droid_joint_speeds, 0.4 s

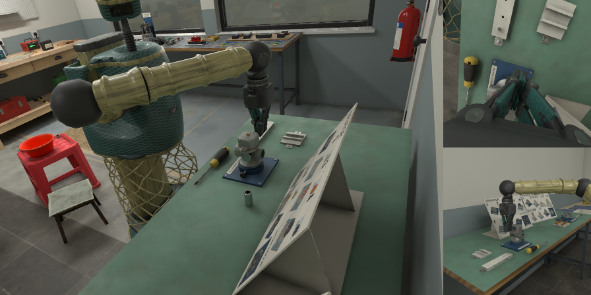R joints 120 46 72 105 -69 -89 -33, 711 -197 121, -1 0 -100, 100 -3 -1, 0. Torso joints 466. Camera 1047 -978 574, -46 73 -51, 88 46 -13

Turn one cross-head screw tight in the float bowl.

[0.03, 0.03, -0.02, 0.10, 0.01, 0.02, 0.07, 1.00, 0.000]
